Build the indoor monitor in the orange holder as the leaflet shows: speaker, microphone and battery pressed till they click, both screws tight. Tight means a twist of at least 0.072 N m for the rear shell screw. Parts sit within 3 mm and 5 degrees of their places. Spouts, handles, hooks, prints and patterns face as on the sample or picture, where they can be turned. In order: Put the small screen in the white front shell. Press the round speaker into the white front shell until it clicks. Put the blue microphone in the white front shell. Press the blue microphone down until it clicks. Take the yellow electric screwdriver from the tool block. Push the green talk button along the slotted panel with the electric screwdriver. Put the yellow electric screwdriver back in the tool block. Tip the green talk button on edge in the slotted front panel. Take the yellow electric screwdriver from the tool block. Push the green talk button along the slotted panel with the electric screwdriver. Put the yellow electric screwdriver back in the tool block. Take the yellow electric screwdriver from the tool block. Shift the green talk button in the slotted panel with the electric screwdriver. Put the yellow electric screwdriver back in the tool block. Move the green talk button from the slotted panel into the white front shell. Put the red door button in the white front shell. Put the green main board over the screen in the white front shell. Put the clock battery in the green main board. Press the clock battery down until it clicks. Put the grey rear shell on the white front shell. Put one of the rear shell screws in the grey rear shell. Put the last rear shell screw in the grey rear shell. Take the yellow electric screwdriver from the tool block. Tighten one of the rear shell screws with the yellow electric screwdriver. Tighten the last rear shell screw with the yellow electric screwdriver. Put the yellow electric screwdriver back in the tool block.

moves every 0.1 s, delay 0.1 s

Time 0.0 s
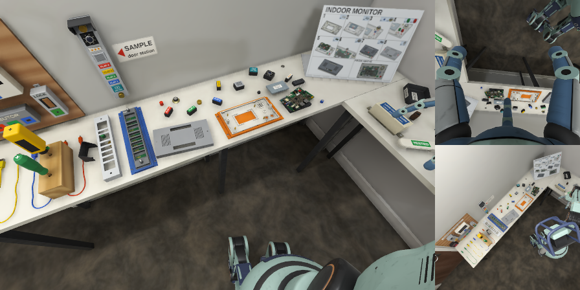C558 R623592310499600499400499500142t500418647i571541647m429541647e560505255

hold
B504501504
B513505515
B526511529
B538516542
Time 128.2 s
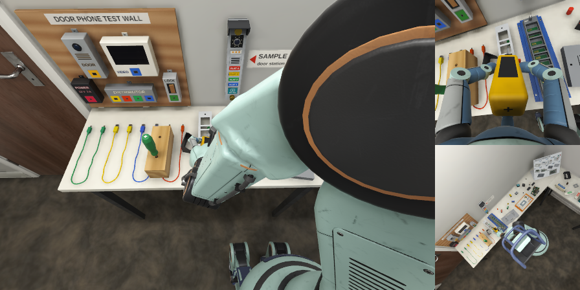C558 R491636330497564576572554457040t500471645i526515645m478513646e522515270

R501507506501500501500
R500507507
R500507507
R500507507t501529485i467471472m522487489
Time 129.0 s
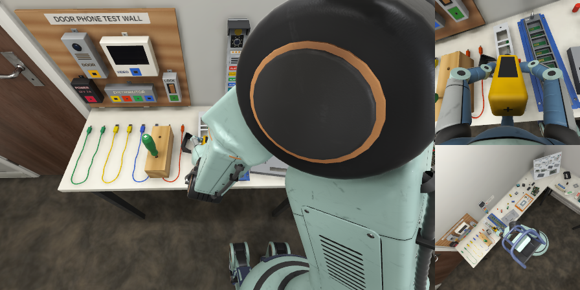C558 R491643336497563577572555458040t500471645i526515645m478513646e517520276

R500507504504500500500
R499509501506500500500
R498510498508501500500
R497510498508500500500
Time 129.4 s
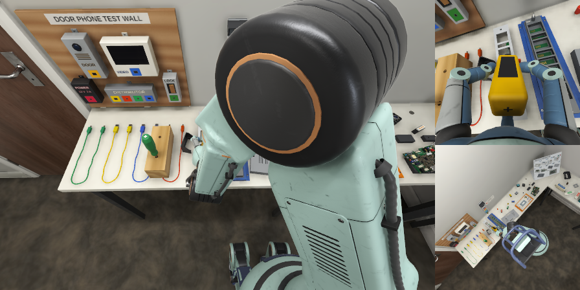C558 R491645337497559581572557461040t500471645i526515645m478513646e513524279

R497510498508500500500
R498509498508500501500t501529485i468471473m521488489
R498507498506500501500
R499504499503500500500
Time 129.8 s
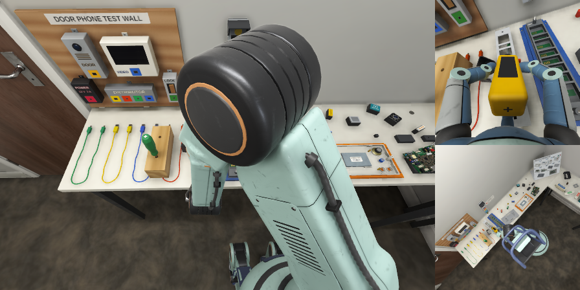C558 R490650337497548588572562469040t500471645i526515645m478513646e503534284

hold
R500500500
hold
Rt501529486
Rt501529486
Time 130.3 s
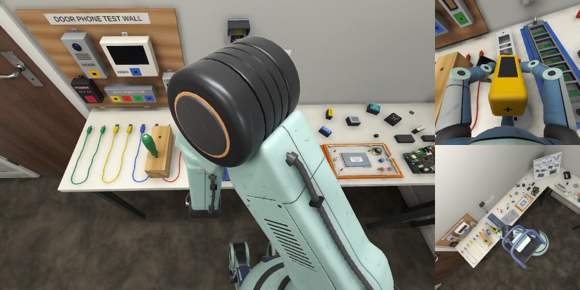C558 R489650337497546589572563470040t500471645i526515645m478513646e503535285

R500499499t501529486
R500498495t501529486m521488490
R500496491t501529485
R500493486
R501490484
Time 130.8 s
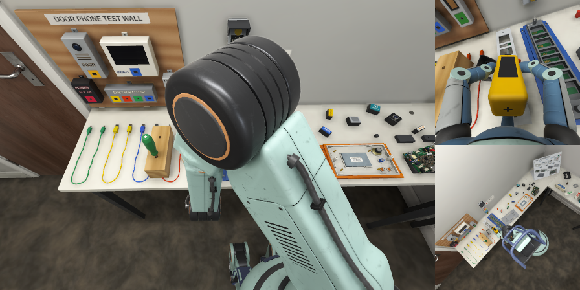C558 R489649334497546588572563470040t500471645i526515645m478513646e502533282

R500484490496501502500
R500479499491502503500
R501474508487503503500
R501473515484503504500
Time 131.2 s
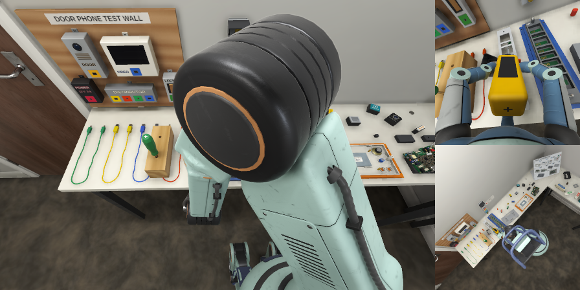C558 R489643331497552585570562465040t500471645i526515645m478513646e508525277

R500475519483504505500
R499477520483505505500
R499479521483506505500
R499482522483506505500
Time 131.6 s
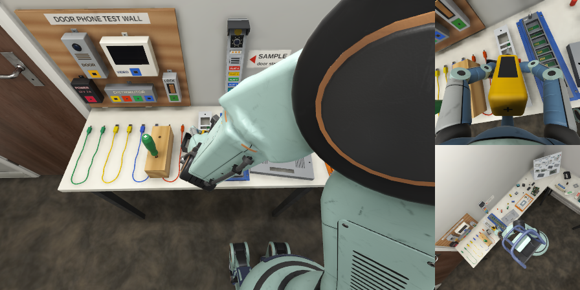C558 R489633339498573568562554443040t500471645i526515645m478513646e529512268

R499484523484506505500t501529485m520489490
R499486522485506504500
R499488523484507504500
R499492522484507504500
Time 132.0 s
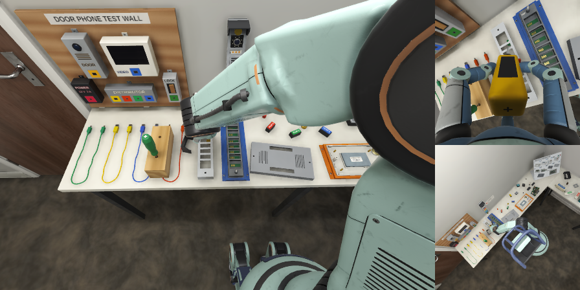C558 R489626348498587549551543426040t500471645i526515645m478513646e532512271

R498494518487506503500
R498496513491504502500t501529485
R500498506495502501500t501529485m519488490
R500499501t501529485
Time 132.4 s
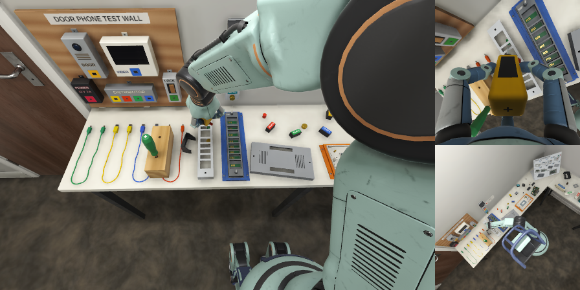C559 R489624355498594533543531415040t500471645i526515645m478513646e531515276

Rt501529485m519489490
Rt501529485
Rt501529486i468471473
Rt501529486
Rt501529486
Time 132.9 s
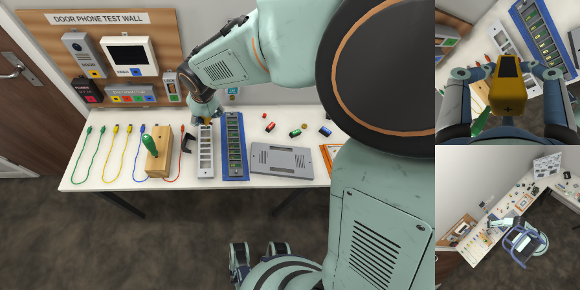C558 R489624355498594533543530415040t500471645i526515645m478513646e531515276

Rt501529486m519489491
Rt501529486
R497500501500501498500t501529486
R493501501499502495500t501529485
R486503502498503491500t501529485
R480504504498505486500t501529485
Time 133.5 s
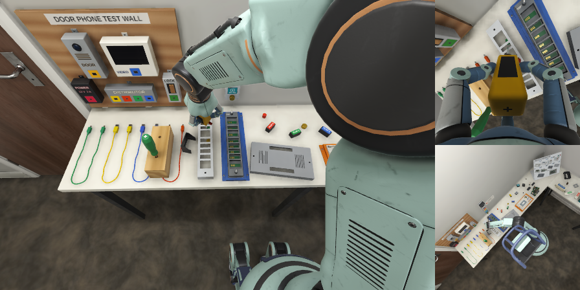C558 R487625355503595532543527414040t500471645i526515645m478513646e527518278

R476504504498505484500t501529485m518489491
R476505504499505484500t501529485
R477505504499505484500t501529486
R478505504499505484500t501529486
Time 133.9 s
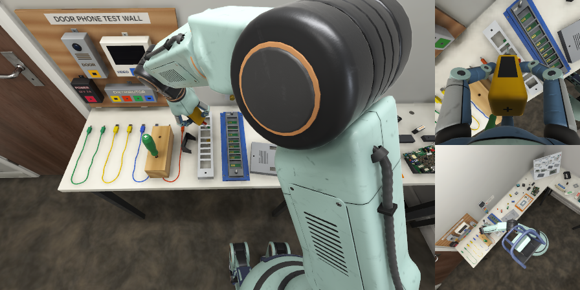C558 R478627357528592528541515410040t500471645i526515645m478512646e512530286

R482504503499504487500t501529486
R487503502500503492500t501529486
R494501501500502496500t501529486
Rt501529486
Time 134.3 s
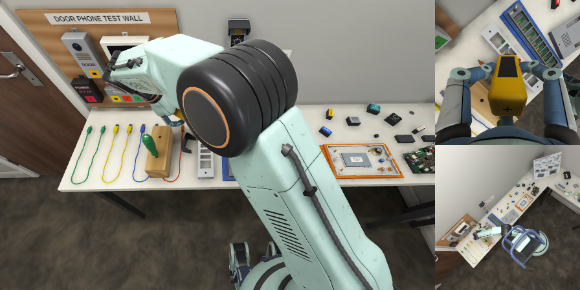C559 R471628359544586524538507408040t500471645i526515645m478512646e502540289

Rt501529486
Rt501529485i468470472
Rt501529485
Rt501529485i468471473
Rt501529485
Rt501529485
Rt501529485
R498499501500499501500t501529485
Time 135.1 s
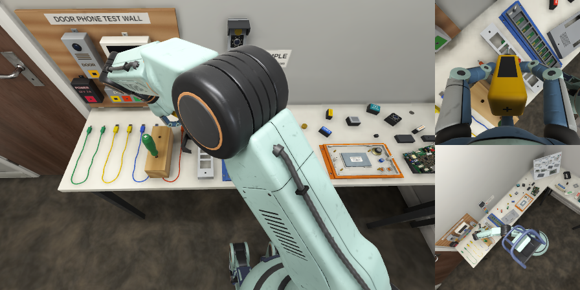C558 R471628359544586524538506408040t500471645i526515645m478512646e502540289

R495498503499499502500t501529485
R496500504499499503500t501529485
R499504504t501529485
R502506504499500501500t501529485
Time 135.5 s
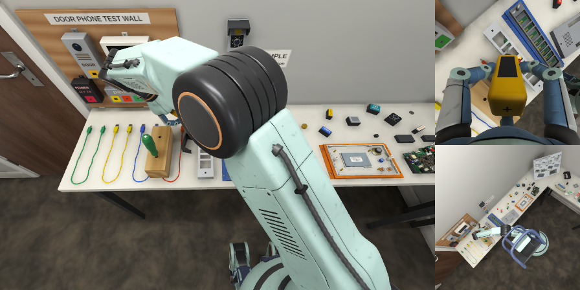C558 R470628360542588524539507408040t500471645i526515645m478512646e502540290

R503507503t501529485
R504507503499500500500t501529485
R504507502t501529485
R503506500501500500500t501529485
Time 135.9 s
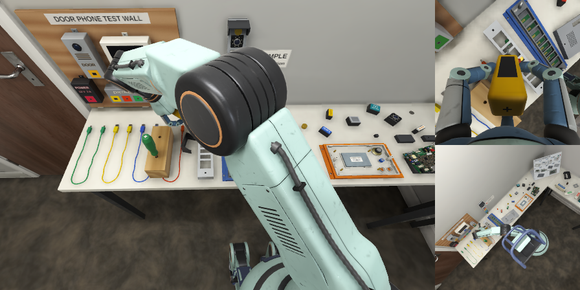C558 R471631361541588523538506408040t500471645i526515645m478512646e502542291

R502504497503499500500t501529485
R502502495504499500500t501529485
R502501494505499501500t501529485
R501501495505499501500t501529485
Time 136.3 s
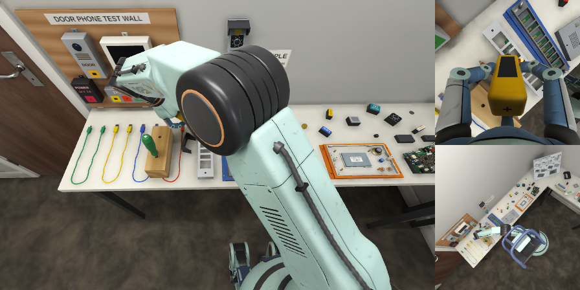C558 R472634360541587527539510409040t500471645i526515645m478512646e503539289

R501501494504498500500t501529485
R501501494504497500500t501529485
R501502495504497500500t501529485
R501502495503497500500t501529485
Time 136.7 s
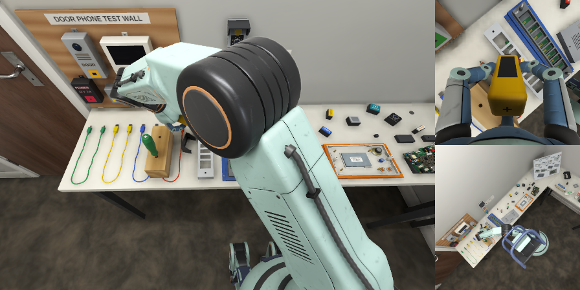C558 R472634358539586533542516411040t500471645i526515645m478512646e504536287

R501501494503497500500t501529485
R501501494504497500500t501529485
R502502494504496500500t501529485
R502502495504496500500t501529485
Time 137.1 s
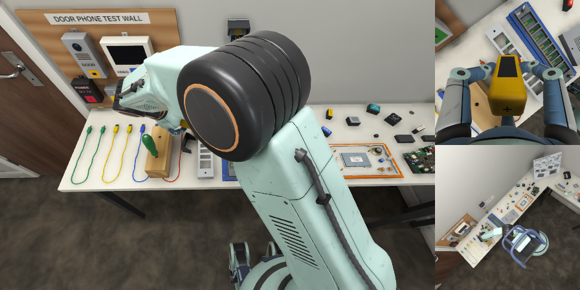C558 R473635356537583541547521414040t500471645i526515645m478512646e505533285

R502502495504497500500t501529485i468470473
R501502495503497500500t501529485
R502502495503497500500t501529485
R502502495504497500500t501529485
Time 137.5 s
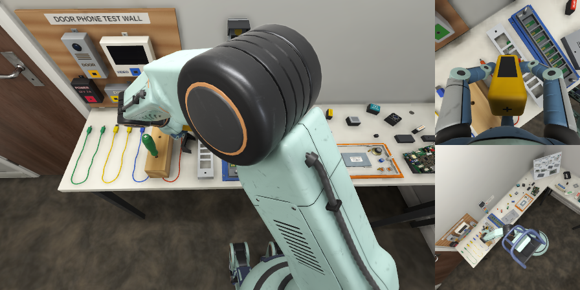C558 R473636354535581547551526418040t500471645i526514645m478512646e506531283

R502502495504496500500t501529485
R502502495503496500500t501529485
R502503495503497499500t501529485
R502502496504497500500t501529485
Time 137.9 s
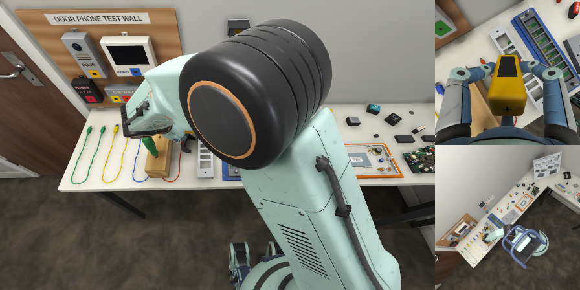C558 R474637352532578553556530422040t500471645i526514645m478512646e506529281

R501502496503497500500t501529485
R501501497502498500500t501529485
Rt501529485
Rt501529485
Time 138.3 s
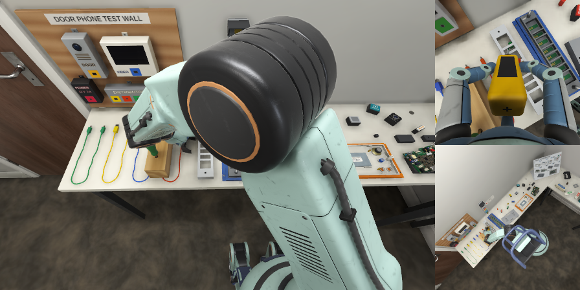C558 R475638351530576557558533426040t500471645i526514645m478512646e507529280

Rt501529485
Rt501529485
Rt501529485
Rt501529485
R500498501498500499500t501529485
R499496504496501499500t501529485
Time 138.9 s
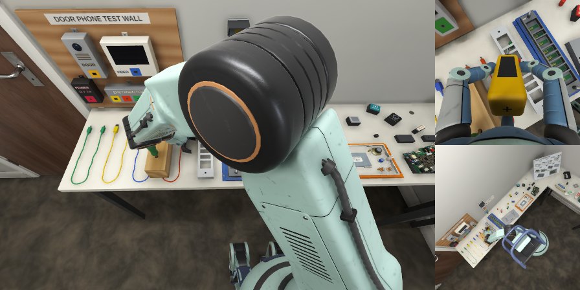C558 R475638351530576557558532426040t500471645i526514645m478512646e507529280

R498495506494502499500t501529485
R498495507493502499500t501529485
R498494507493502499500t501529485
R499494507493502499500t501529485
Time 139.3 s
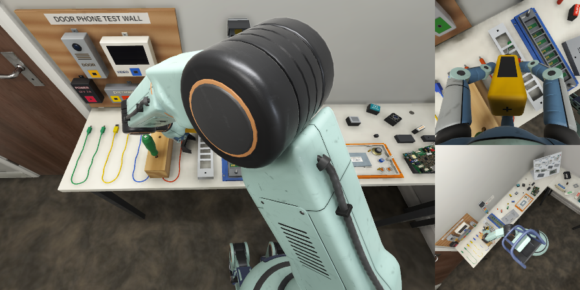C558 R474636354533581548557523421040t500471645i526514645m478512646e507530282

R500495507492501499500t501529485i469471473
R501495507493501499500t501529485
R502497504t501529485
R503500500500500500500t501529486
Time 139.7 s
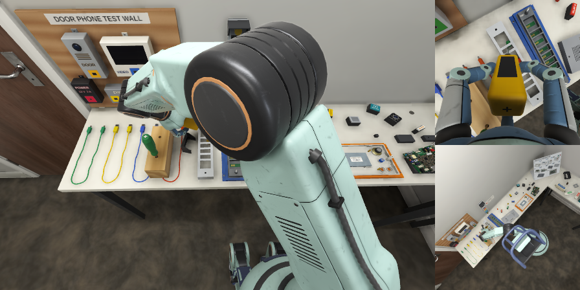C559 R475634356535585539555515418040t500471645i526514645m478512646e507532284

R503502497503499500500t501529486
R502502496505499501500t501529486
R501502496505499501500t501529485
R501503495505499501500t501529485
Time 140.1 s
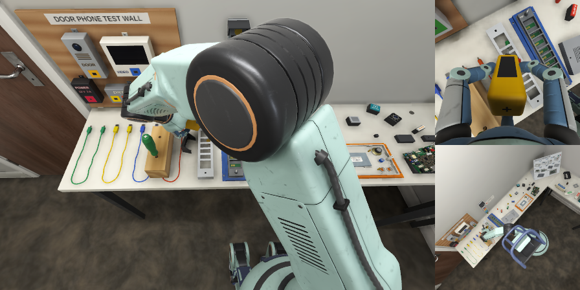C558 R475635355534583545556520420040t500471645i526514645m478512646e508530283

R500504495505499501500t501529485
R501503495504499500500t501529485
R501502495504499500500t501529485
R501503495505499501500t501529485
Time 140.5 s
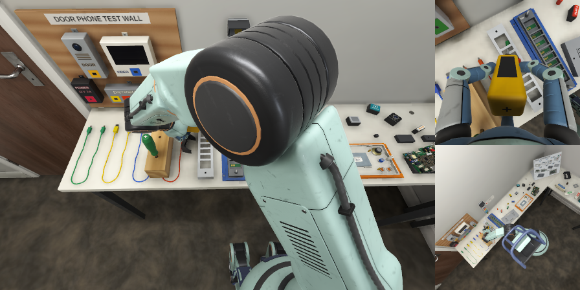C558 R476637353532580551558526422040t500471645i526514645m478512646e508529282

R501503496504499501500t501529485
R501502496504499501500t501529485i469471474
R501501497t501529485
Rt501529485
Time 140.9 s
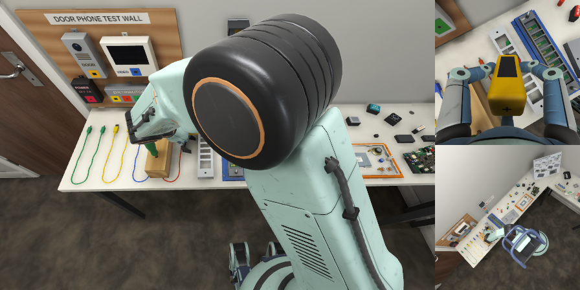C558 R476638351530577556558531425040t500471645i526514645m478512646e508528281

Rt501529485
Rt501529485
Rt501529485
Rt501529485
Rt501529485
R500499501499500500500t501529485
R500497501497500499500t501529485
R501497502497501499500t501529485
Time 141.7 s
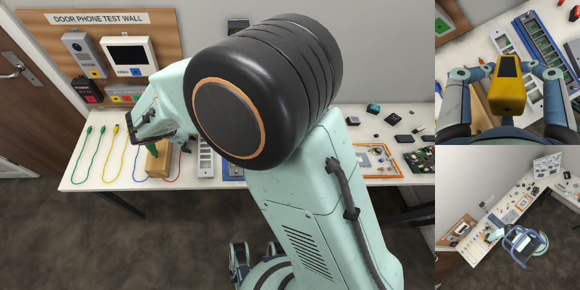C558 R476638352530578555558531425040t500471645i526514645m478512646e508528281

R503497502497501500500t501529485
R505497502497501500500t501529485
R505497502497501499500t501529485
R505498502t501529485
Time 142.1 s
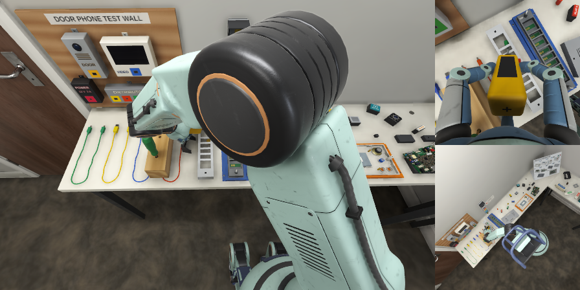C558 R478637352532580550557526422040t500471645i526514645m478512646e509528281

R504499501499500500500t501529485
R503499501499500500500t501529485
R501499502t501529485
R500500501501500500500t501529485
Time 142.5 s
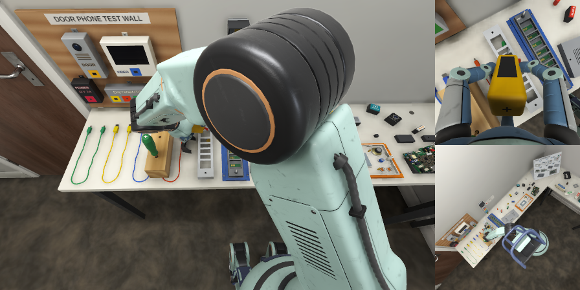C558 R479636353533581549557524422040t500471645i526514645m478512646e510528282

R500501500t501529485
Rt501529485
Rt501529485
Rt501529485
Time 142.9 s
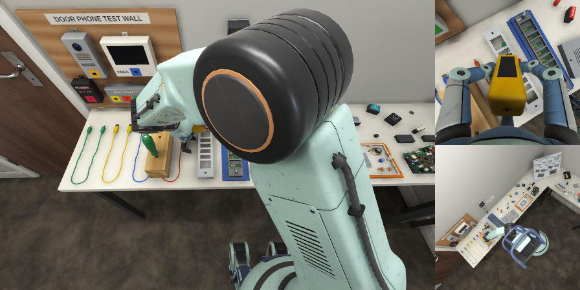C558 R479637353532581549557525422040t500471645i526514645m478512646e510528282

Rt501529485i469470474
Rt501529485
Rt501529485
Rt501529485
R500500499501500500500t501529485
R499501499502500500500t501529485
R498501498503499501500t501529485
R498502497503499501500t501529485
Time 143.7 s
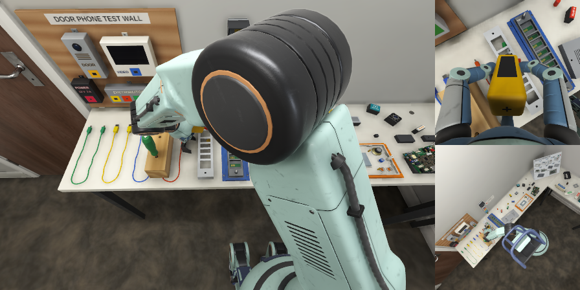C558 R479637353532579552558527423040t500471645i526514645m478512646e509528281

R498502496503499501500t501529485
R498502496503499500500t501529485
R498502496504499500500t501529485
R498503496504499501500t501529485
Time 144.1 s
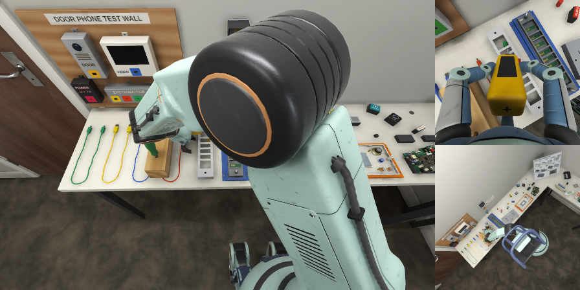C558 R478638351530577556559531425040t500471645i526514645m478512646e509528281

R499503496504500501500t501529485
R499502497503500501500t501529485
R499502498503499500500t501529485
R499502497502499500500t501529485
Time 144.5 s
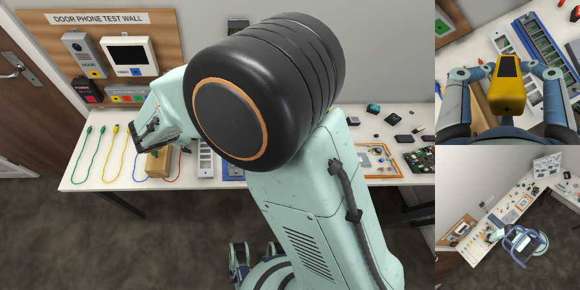C558 R477639350529574560559536428040t500471645i526514645m478512646e508528280

R500501498502500500500t501529485
R500500499t501529485
Rt501529485
Rt501529485
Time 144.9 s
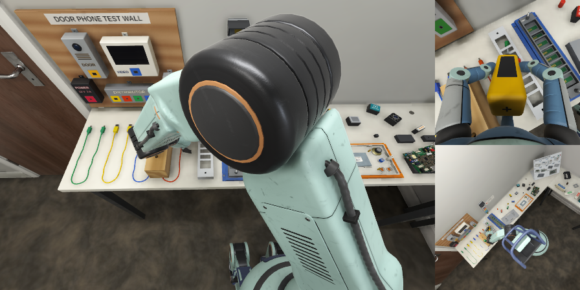C558 R477640350529573562559537428040t500471645i526514645m478512646e507528280

Rt501529485
Rt501529485
Rt501529485
Rt501530485m518489490
Rt501530485
Rt501529485
Rt501530485m518489491
R499498498t501530485
R498496496t501530485
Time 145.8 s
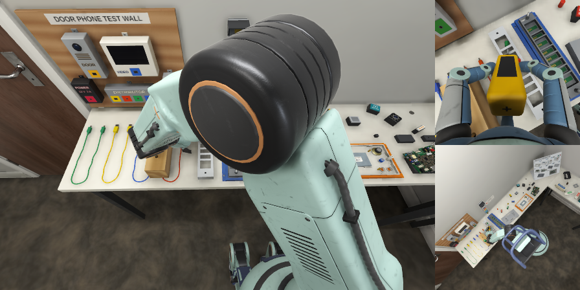C559 R477640349529573562559537428040t500470645i526514645m478512645e507528280

R497493493t501530485
R496490492t501530485
R495488492t501530485
R495486494498501500500t501530485
